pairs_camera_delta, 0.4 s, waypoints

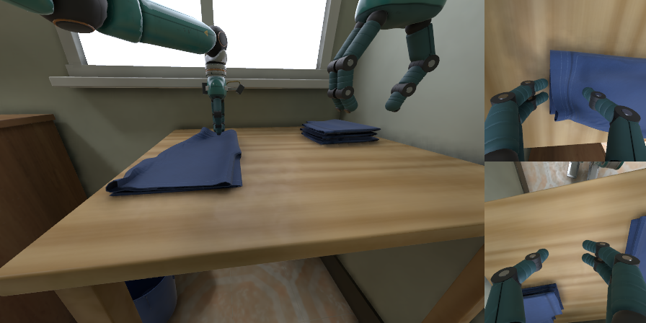R 186 -88 233, 0 92 40, -100 0 0, 51, tips 0 -35 145, 12 34 146, -12 34 147. L -75 -105 516, 1 95 30, 12 30 -95, 52, tips 0 35 145, 12 -34 146, -12 -34 146. Base. Head 13 23. Camera 908, 0 -92 -38

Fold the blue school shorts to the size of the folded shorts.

R: grip=+1 thumb thumb_x=+0 thumb_y=+0 thumb_z=+0 index index_x=+0 index_y=+0 index_z=+0 middle middle_x=+0 middle_y=+0 middle_z=+0 | L: position x=+0 y=+19 z=+10 rotation rx=+0.1 ry=-0.1 rz=+0.0 grip=+1 thumb thumb_x=+0 thumb_y=+0 thumb_z=+0 index index_x=+0 index_y=+0 index_z=+0 middle middle_x=+0 middle_y=+0 middle_z=+0
